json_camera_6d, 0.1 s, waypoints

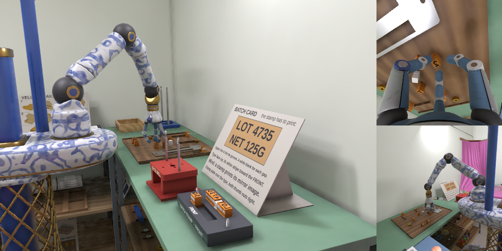R -172 71 1626, 3 98 18, -81 -8 58, 35, tips 0 -25 147, 22 13 147, -22 13 147. Base. Camera 422, -3 -98 -18
{"arm": {"position": [-0.172, 0.071, 1.626], "rotation": [-0.581, 0.166, -0.797, -0.813, -0.084, 0.576], "gripper": 0.035, "thumb": [0.000, -0.025, 0.147], "index": [0.022, 0.013, 0.147], "middle": [-0.022, 0.013, 0.147]}, "base": [0.000, 0.000, 0.000]}

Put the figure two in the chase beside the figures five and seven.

{"arm": {"position": [-0.171, 0.089, 1.630], "rotation": [-0.580, 0.167, -0.797, -0.814, -0.080, 0.576], "gripper": 0.034, "thumb": [0.000, -0.024, 0.147], "index": [0.022, 0.013, 0.147], "middle": [-0.022, 0.013, 0.147]}, "base": [0.000, 0.000, 0.000]}
